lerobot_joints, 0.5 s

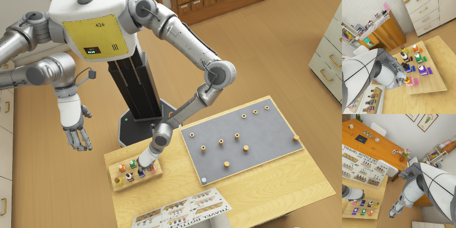R joints 99 42 -65 104 -109 94 -98, 562 11 548, 0 0 -100, 100 0 0, 104, tips 9 -10 133, 25 112 135, 7 113 135, -11 113 131. L joints 60 55 -103 108 24 -21 50, 554 132 133, 0 0 -100, -55 84 0, 16, tips 16 -33 134, 26 -65 135, 7 -65 135, -11 -47 60. Torso joints 878. Base. Camera 951 365 1253, -51 -9 -86, 5 99 -13
{"right_j1.pos": 99.3, "right_j2.pos": 41.8, "right_j3.pos": -65.2, "right_j4.pos": 104.2, "right_j5.pos": -109.1, "right_j6.pos": 93.8, "right_j7.pos": -98.3, "right_grip.pos": 100, "right_thumb_x.pos": 8.8, "right_thumb_y.pos": -10.0, "right_thumb_z.pos": 133.1, "right_index_x.pos": 24.9, "right_index_y.pos": 112.2, "right_index_z.pos": 134.9, "right_middle_x.pos": 6.5, "right_middle_y.pos": 112.7, "right_middle_z.pos": 135.3, "right_ring_x.pos": -11.4, "right_ring_y.pos": 113.1, "right_ring_z.pos": 131.3, "left_j1.pos": 60.3, "left_j2.pos": 54.7, "left_j3.pos": -102.9, "left_j4.pos": 107.9, "left_j5.pos": 24.4, "left_j6.pos": -21.3, "left_j7.pos": 50.4, "left_grip.pos": 15, "left_thumb_x.pos": 15.7, "left_thumb_y.pos": -33.5, "left_thumb_z.pos": 134.1, "left_index_x.pos": 26.3, "left_index_y.pos": -65.5, "left_index_z.pos": 135.3, "left_middle_x.pos": 6.8, "left_middle_y.pos": -65.0, "left_middle_z.pos": 135.2, "left_ring_x.pos": -10.8, "left_ring_y.pos": -46.9, "left_ring_z.pos": 60.2, "t1.pos": 878.0, "forward.pos": 0.0, "left.pos": 0.0, "turn_left.pos": 0.0}

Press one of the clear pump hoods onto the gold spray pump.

{"right_j1.pos": 99.3, "right_j2.pos": 41.8, "right_j3.pos": -65.2, "right_j4.pos": 104.2, "right_j5.pos": -109.1, "right_j6.pos": 93.8, "right_j7.pos": -98.3, "right_grip.pos": 100, "right_thumb_x.pos": 8.8, "right_thumb_y.pos": -9.9, "right_thumb_z.pos": 133.1, "right_index_x.pos": 24.9, "right_index_y.pos": 112.2, "right_index_z.pos": 134.9, "right_middle_x.pos": 6.5, "right_middle_y.pos": 112.7, "right_middle_z.pos": 135.4, "right_ring_x.pos": -11.4, "right_ring_y.pos": 113.1, "right_ring_z.pos": 131.4, "left_j1.pos": 59.4, "left_j2.pos": 54.0, "left_j3.pos": -102.7, "left_j4.pos": 106.4, "left_j5.pos": 24.1, "left_j6.pos": -20.7, "left_j7.pos": 50.0, "left_grip.pos": 0, "left_thumb_x.pos": 17.8, "left_thumb_y.pos": -64.2, "left_thumb_z.pos": 121.7, "left_index_x.pos": 22.4, "left_index_y.pos": -47.7, "left_index_z.pos": 128.5, "left_middle_x.pos": 5.8, "left_middle_y.pos": -50.8, "left_middle_z.pos": 128.7, "left_ring_x.pos": -10.8, "left_ring_y.pos": -47.1, "left_ring_z.pos": 59.9, "t1.pos": 878.0, "forward.pos": 0.0, "left.pos": -0.1, "turn_left.pos": 0.0}
